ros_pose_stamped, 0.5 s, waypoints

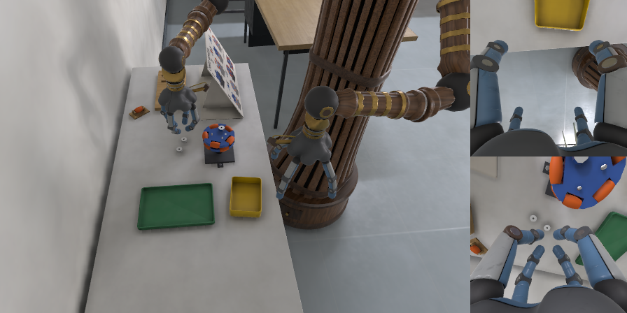R 731 -221 142, 0 0 -100, 92 39 0, 33, tips 0 -26 179, 26 0 178, 0 26 178, -26 0 179. L 642 265 197, 0 0 -100, 0 -100 0, 195, tips 0 110 179, 110 0 179, 0 -110 179, -110 0 179. Base. Camera 1257 544 991, -49 -45 -75, -69 72 2
right_pose: {position: {x: 0.7309, y: -0.2214, z: 0.1422}, orientation: {x: 0.551, y: 0.834, z: 0.000, w: 0.003}}
right_gripper: {position: 0.0328}
right_thumb: {thumb_x: 0.0000, thumb_y: -0.0263, thumb_z: 0.1787}
right_index: {index_x: 0.0264, index_y: 0.0002, index_z: 0.1785}
right_middle: {middle_x: 0.0003, middle_y: 0.0261, middle_z: 0.1784}
right_ring: {ring_x: -0.0264, ring_y: 0.0003, ring_z: 0.1786}
left_pose: {position: {x: 0.6422, y: 0.2647, z: 0.1973}, orientation: {x: 1.000, y: 0.000, z: -0.001, w: 0.000}}
left_gripper: {position: 0.1954}
left_thumb: {thumb_x: 0.0000, thumb_y: 0.1097, thumb_z: 0.1788}
left_index: {index_x: 0.1098, index_y: 0.0000, index_z: 0.1788}
left_middle: {middle_x: 0.0000, middle_y: -0.1098, middle_z: 0.1788}
left_ring: {ring_x: -0.1099, ring_y: 0.0000, ring_z: 0.1788}
base: {forward: 0.0000, left: 0.0000, turn_left: 0.000}

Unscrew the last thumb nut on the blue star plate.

right_pose: {position: {x: 0.6849, y: -0.1823, z: 0.1494}, orientation: {x: 0.871, y: 0.491, z: -0.004, w: 0.002}}
right_gripper: {position: 0.0282}
right_thumb: {thumb_x: 0.0000, thumb_y: -0.0233, thumb_z: 0.1767}
right_index: {index_x: 0.0224, index_y: 0.0002, index_z: 0.1765}
right_middle: {middle_x: 0.0003, middle_y: 0.0221, middle_z: 0.1764}
right_ring: {ring_x: -0.0224, ring_y: 0.0003, ring_z: 0.1766}
left_pose: {position: {x: 0.6424, y: 0.2651, z: 0.1974}, orientation: {x: 1.000, y: 0.000, z: -0.001, w: 0.000}}
base: {forward: 0.0002, left: 0.0001, turn_left: 0.000}
